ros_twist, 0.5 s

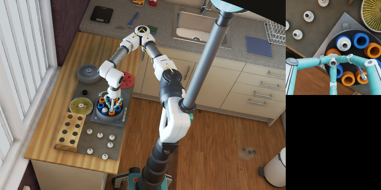R 314 -251 135, 0 0 -100, -7 -100 0, 10, tips 0 -12 198, 9 6 199, -10 6 198. Base. Camera 387 828 1610, -14 -62 -77, -99 5 14

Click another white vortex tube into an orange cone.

twist: {linear: {x: 0.000, y: 0.000, z: -0.048}, angular: {x: 0.00, y: 0.00, z: 0.00}}
gripper: {position: 0.000}
thumb: {thumb_x: 0.000, thumb_y: 0.000, thumb_z: 0.000}
index: {index_x: 0.000, index_y: 0.000, index_z: 0.000}
middle: {middle_x: 0.000, middle_y: 0.000, middle_z: 0.000}
cmd_vel: {linear: {x: 0.000, y: 0.000}, angular: {z: 0.000}}
